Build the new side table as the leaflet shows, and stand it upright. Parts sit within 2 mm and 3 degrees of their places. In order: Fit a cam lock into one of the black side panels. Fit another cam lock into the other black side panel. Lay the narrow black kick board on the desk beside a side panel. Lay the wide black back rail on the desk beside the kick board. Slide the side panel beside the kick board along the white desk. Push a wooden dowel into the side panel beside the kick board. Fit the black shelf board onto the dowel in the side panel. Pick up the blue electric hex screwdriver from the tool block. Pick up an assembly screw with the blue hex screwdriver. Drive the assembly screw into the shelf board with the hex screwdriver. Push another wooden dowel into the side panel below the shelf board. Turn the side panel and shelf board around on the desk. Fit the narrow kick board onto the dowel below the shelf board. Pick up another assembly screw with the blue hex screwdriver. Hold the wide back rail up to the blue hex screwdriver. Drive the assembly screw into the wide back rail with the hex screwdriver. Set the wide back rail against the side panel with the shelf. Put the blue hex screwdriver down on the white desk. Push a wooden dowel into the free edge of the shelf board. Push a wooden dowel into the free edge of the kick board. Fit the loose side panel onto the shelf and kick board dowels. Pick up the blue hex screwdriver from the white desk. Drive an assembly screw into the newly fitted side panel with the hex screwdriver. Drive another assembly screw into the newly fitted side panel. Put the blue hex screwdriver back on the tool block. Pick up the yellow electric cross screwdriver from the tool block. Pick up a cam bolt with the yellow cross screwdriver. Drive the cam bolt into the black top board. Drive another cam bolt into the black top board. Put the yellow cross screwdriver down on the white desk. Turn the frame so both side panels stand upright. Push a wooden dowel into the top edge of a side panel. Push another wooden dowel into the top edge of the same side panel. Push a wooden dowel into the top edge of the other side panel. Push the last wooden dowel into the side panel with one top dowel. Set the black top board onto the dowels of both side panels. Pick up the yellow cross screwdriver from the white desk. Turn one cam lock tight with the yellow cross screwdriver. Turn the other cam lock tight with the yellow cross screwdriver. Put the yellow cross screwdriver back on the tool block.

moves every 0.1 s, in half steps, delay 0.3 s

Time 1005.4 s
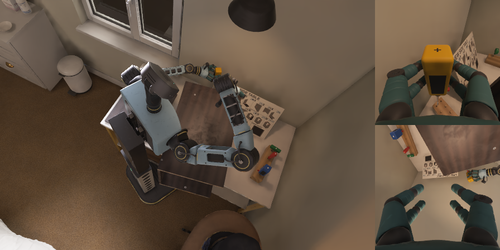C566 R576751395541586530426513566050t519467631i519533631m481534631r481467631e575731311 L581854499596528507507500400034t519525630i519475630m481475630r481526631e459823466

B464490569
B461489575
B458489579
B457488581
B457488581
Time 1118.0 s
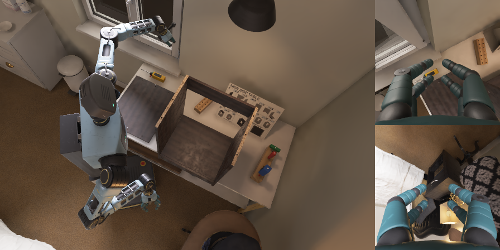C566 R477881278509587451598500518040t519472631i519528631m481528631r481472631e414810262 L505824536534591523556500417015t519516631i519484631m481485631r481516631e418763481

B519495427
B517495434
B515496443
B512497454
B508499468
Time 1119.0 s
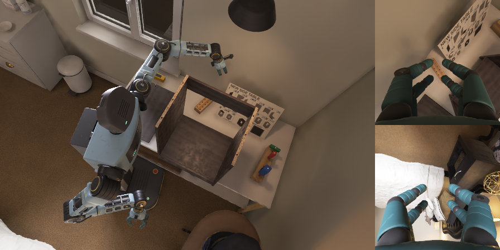C566 R459881258489587452598500479040t519472631i519528631m481528631r481472631e394810268 L584824484540591508520500402015t519516631i519484631m481485631r481516631e487763467

hold
hold
R499506498 L499504498
R497514500e500514500 L497512500e500514500
R497528500e500528500 L496526498e500528500
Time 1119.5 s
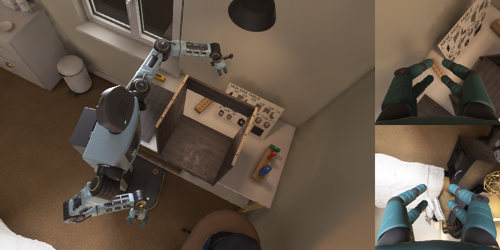C566 R459881258489587451598500479040t519472631i519528631m481528631r481472631e394810268 L584824485540591508520500402015t519516631i519484631m481485631r481516631e487763467

R499540498e500544500 L496538498e500544500
R499552498e500552500 L497548497e500552500
R499562498e501556502 L499560498e502556499
R499566498e503558503 L499564498e502556499
R499562498e501556502 L499560498e502556499
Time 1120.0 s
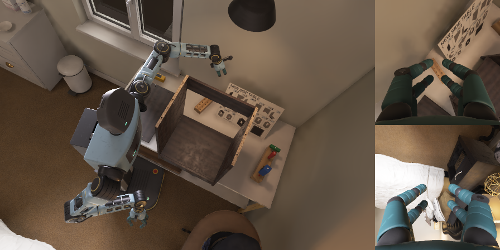C566 R459886258489587451598500479040t519472631i519528631m481528631r481472631e394814268 L584829485540591508520500402015t519516631i519484631m481485631r481516631e487766467

R499558498e500556500 L497556497e500554500
R496556498e500556500 L496554498e500556500
R496556498e500556500 L496554498e500558500
R497554497e500556500 L497552500e500556500
R499554498e500556500 L499552498e500556500
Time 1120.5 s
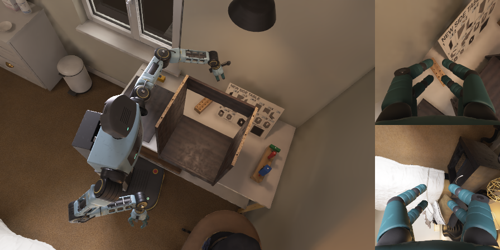C566 R459898258489587451598500479040t519472631i519528631m481528631r481472631e394825268 L584842485540591508520500402015t519516631i519484631m481485631r481516631e488778466

R499556498e500556500 L499552498e502556499
R499556498e500556500 L499552498e500556500
R499556498e500556500 L499554498e500556500
R499556498e500556500 L499554498e500556500
R499556498e500556500 L497554497e500556500
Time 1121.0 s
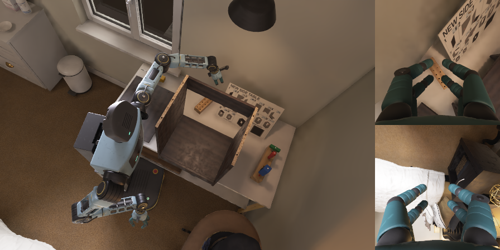C566 R459910258489587451598500479040t519472631i519528631m481528631r481472631e394837268 L584853485540591508520500402015t519516631i519484631m481485631r481516631e487789466

R499554498e500556500 L496552498e500556500
R499556498e500556500 L496554498e500556500
R497556500e500556500 L497554500e500556500
R497558500e500556500 L499554498e500556500
R499554498e500556500 L499552498e500556500
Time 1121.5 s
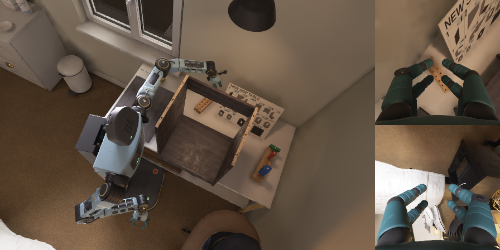C566 R459921258489587451598500479040t519472631i519528631m481528631r481472631e394848268 L584864485540591508520500402015t519516631i519484631m481485631r481516631e488801466

R499554498e500556500 L499550498e500556500
R499548498e499554498 L499546498e500556500
R499540498e499550498 L499538498e498550501
R499528498e499536498 L497526497e498536501
hold
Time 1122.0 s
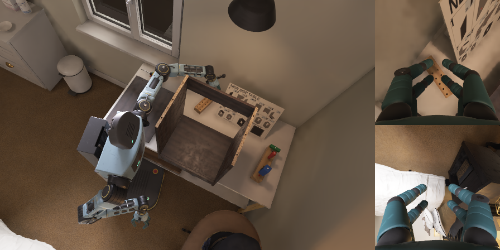C566 R459932258489587451598500479040t519472631i519528631m481528631r481472631e394860268 L584876485540591508520500402015t519516631i519484631m481485631r481516631e487812466

hold
hold
L497502500
L494520500
L490540498
L485564497
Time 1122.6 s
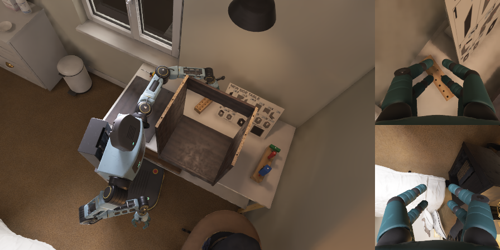C566 R459937258489587451598500479040t519472631i519528631m481528631r481472631e394866268 L584880485540591508520500402015t519516631i519484631m481485631r481516631e487819467

L482580497
L482584497
L483580496
L490568498
L499558498
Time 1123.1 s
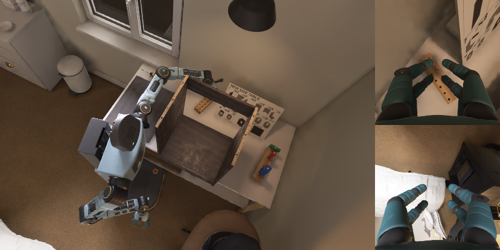C566 R459937258489587451598500479040t519472631i519528631m481528631r481472631e394866268 L582889484540591508520500402015t519516631i519484631m481485631r481516631e487820467

L506548500500500500500
L508544501
L506530500
hold
hold
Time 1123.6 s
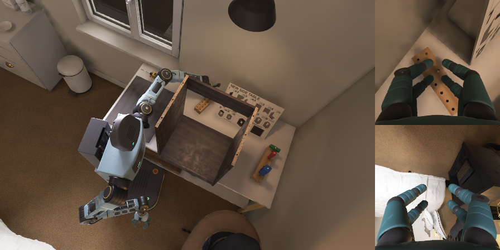C566 R459937258489587452598500479040t519472631i519528631m481528631r481472631e394866268 L581903484540591508520500402015t519516631i519484631m481485631r481516631e490823465

hold
hold
hold
hold
hold
hold
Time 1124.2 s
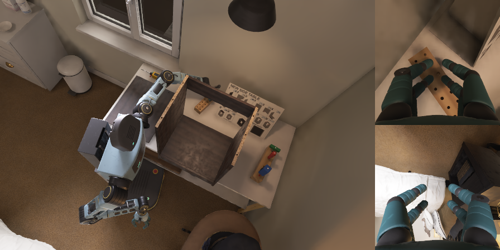C566 R459937258489587451598500479040t519472631i519528631m481528631r481472631e394866268 L582907485540591508520500402015t519516631i519484631m481485631r481516631e492825464

hold
L499500498
L502504499
L503508497
L504510499
L504512499
L503512497
L503512497
L502510499
L500510500
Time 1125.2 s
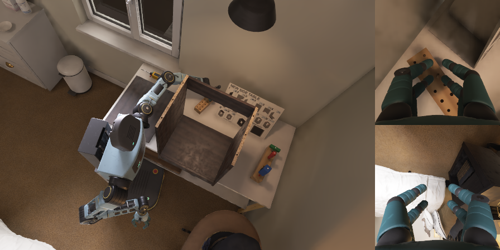C566 R459937258489587451598500479040t519472631i519528631m481528631r481472631e394866268 L583909485540591508520500402015t519516631i519484631m481485631r481516631e494826463

L499508498
L499508498
L499508498
L497508500
L497508500
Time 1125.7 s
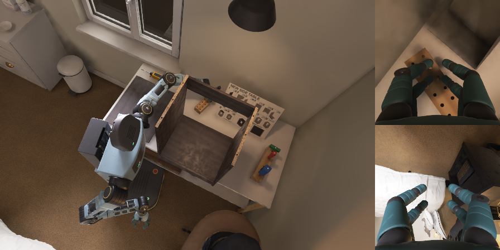C566 R459937258489587451598500479040t519472631i519528631m481528631r481472631e394866268 L584912485540591508520500402015t519516631i519484631m481485631r481516631e495828462

L499498498
Lm500499500
hold
hold
hold
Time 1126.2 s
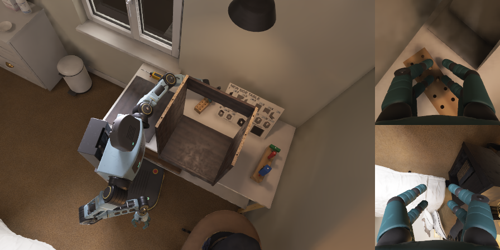C566 R459937258489587452598500479040t519472631i519528631m481528631r481472631e394866268 L584913485540591508520500402015t519516631i519484631m481485631r481516631e496829461

hold
L496496498
hold
hold
L499496498
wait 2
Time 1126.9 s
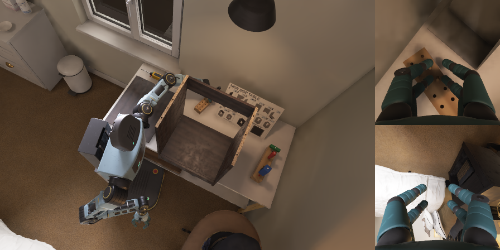C566 R459937258489587451598500479040t519472631i519528631m481528631r481472631e394866268 L584913484540591508520500402015t519516631i519484631m481484631r481516631e495828462

hold
Lt500495500i500505500m500504500r500496500
hold
Lt500495500i500505500m500505500r500496500
Lt500495500i500505500m500505500r500496500
Lt500495500i500505500m500505500r500496500
Lt500495500i500505500m500502500r500498500
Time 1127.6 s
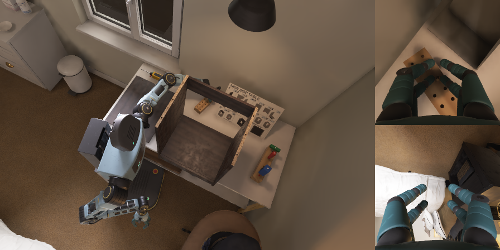C566 R459937258489587451598500479040t519472631i519528631m481528631r481472631e394866268 L584912484540591508520500402007t519512631i519488631m481487631r481513631e495828462

Lt500499499i500503499m500503499r500497499
Lt500496497i500508496m500509496r500491496
hold
Lt500497498i500505497m500507497r500493497
Lt500499499i500502498m500504498r500496498
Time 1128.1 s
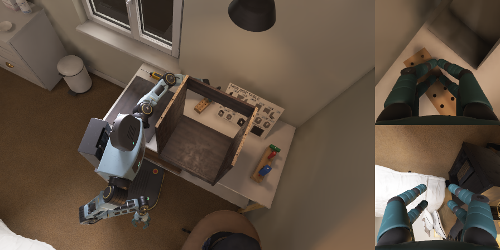C566 R459937258489587451598500479040t519472631i519528631m481528631r481472631e394866268 L584912484540591508520500402000t519507631i519493631m481490631r481511631e495828462

Lt500499500i500502499
hold
hold
hold
L499494498
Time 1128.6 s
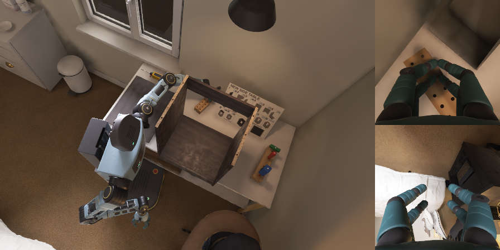C566 R459937258489587451598500479040t519472631i519528631m481528631r481472631e394866268 L584912484540591508520500402000t519507630i519494630m481491631r481511631e495828462

L499490498t500498499
L499486498
L499480498
L497476497
L499472498
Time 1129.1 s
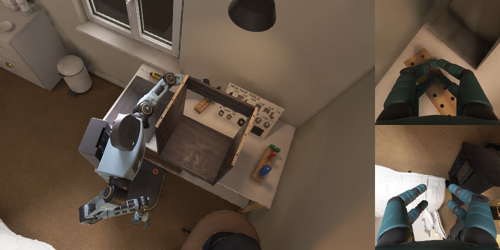C566 R459937258489587451598500479040t519472631i519528631m481528631r481472631e394866268 L584912484540591508520500402000t519507630i519493630m481491631r481511631e495828462

L497468500
L497464500
L497464500
L499472498
hold
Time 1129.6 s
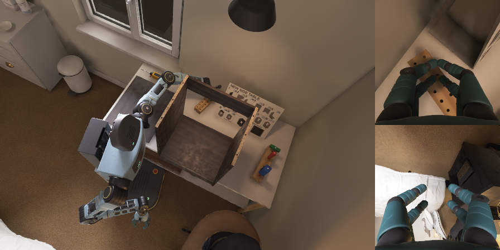C566 R459937258489587451598500479040t519472631i519528631m481528631r481472631e394866268 L584907485540591508520500402000t519507630i519493630m481491631r481511631e494826463

hold
hold
hold
hold
R499496498 L497494497
R499488498e500488500 L497486497e502488499
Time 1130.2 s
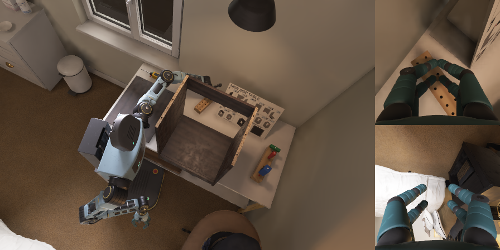C566 R459937258489587451598500479040t519472631i519528631m481528631r481472631e394866268 L584903485540591508520500402000t519507630i519493630m481491631r481511631e492825464

R499476498e500476500 L499474498e502474499
R499464498e500460500 L497460500e502460499
R497452500e500450500 L497448500e502452499
R497440500e500444500 L499436498e498444501
R497432500e497442500 L499430498e498440501
R499436498e497444500 L497434497e498442501
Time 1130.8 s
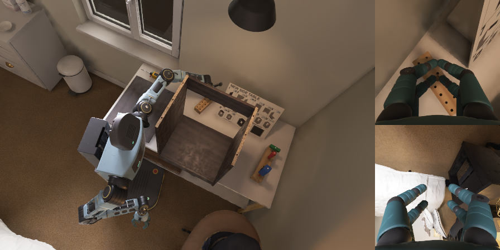C566 R459933258489587451598500479040t519472631i519528631m481528631r481472631e394863268 L584899485540591508520500402000t519507630i519493630m481491631r481511631e492821464

R499440498e500446500 L496440498e500444500
R499446498e500446500 L497442500e500446500
R499444498e500446500 L497442500e500446500
R499446498e500446500 L499444498e502448499
R499446498e500446500 L499444498e502446499
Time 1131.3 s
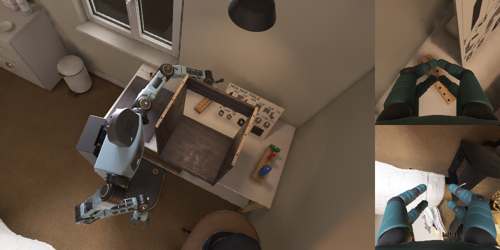C566 R459920258489587452598500479040t519472631i519528631m481528631r481472631e393852268 L584886484540591508520500402000t519507630i519493630m481491631r481511631e492810464

R497448500e500446500 L499446498e502446499
R497450500e500446500 L499446498e502446499
R497448500e500446500 L497444497e500446500
R499446498e500446500 L496442498e500446500
R499446498e500446500 L497444500e500446500
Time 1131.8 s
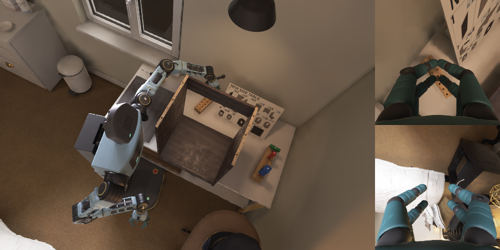C566 R459909258489587452598500479040t519472631i519528631m481528631r481472631e394841268 L584875485540591508520500402000t519507630i519493630m481491631r481511631e492798464

R497446497e500446500 L497444500e502448499
R497448497e500446500 L499446498e502448499
R499446498e500446500 L497444497e502446499
R499446498e500446500 L497442497e502446499
R499444498e500446500 L499442498e500446500
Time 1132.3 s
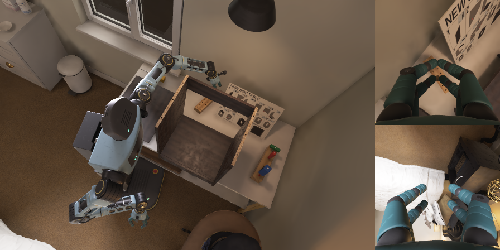C566 R459898258489587452598500479040t519472631i519528631m481528631r481472631e394830268 L584864485540591508520500402000t519507630i519493630m481491631r481511631e492787464

R499446498e500446500 L497444500e502448499
R497448500e500446500 L497446500e502446499
R497454500e501446502 L497450497e503448497
R497462500e503452503 L497458497e506452498
R499474498e501466502 L497472497e505468496
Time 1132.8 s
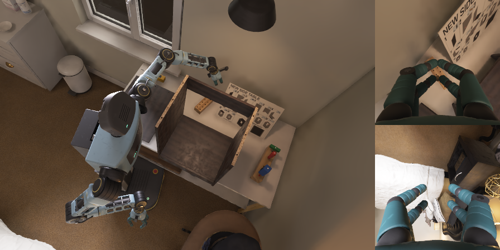C566 R459886258489587452598500479040t519472631i519528631m481528631r481472631e394819268 L584853485540591508520500402000t519507630i519493630m481491631r481511631e492776464

hold
hold
hold
L501474489500502500500
L504450476500504500500
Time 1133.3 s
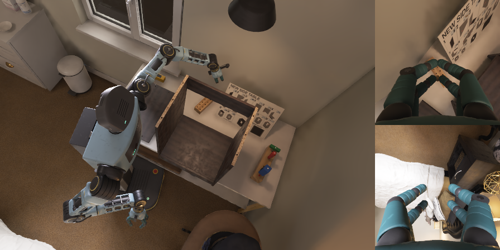C566 R459881258489587451598500479040t519472631i519528631m481528631r481472631e394810268 L584847484540591508520500402000t519507630i519493630m481491631r481511631e492768464

L508420462500506500500
L511400451500508500500
L514388442500510500500
L514380436500512500500
L516378432500514500500
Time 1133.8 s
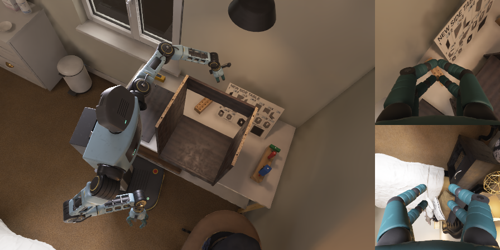C566 R459880258489587451598500479040t519472631i519528631m481528631r481472631e394810268 L585839481540591507517500402000t519507630i519493630m481491631r481511631e491766465

L517376431500514500500
L518378428498514501500
L518378425498514501500
L520380421498514501500
L520382418500516500500
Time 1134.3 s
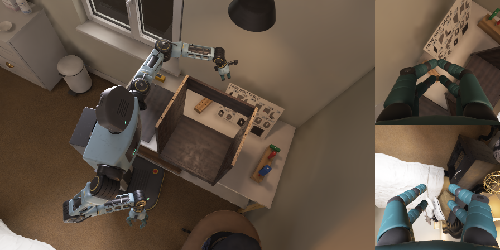C566 R459880258489587451598500479040t519472631i519528631m481528631r481472631e394810268 L588815468541591504509500400000t519507630i519493630m481491631r481511631e489762466

L520386415500516500500
L520390412500516500500e553480466
L521394407500516500500e559472461
L523396403500518500500
L525402399500520500500
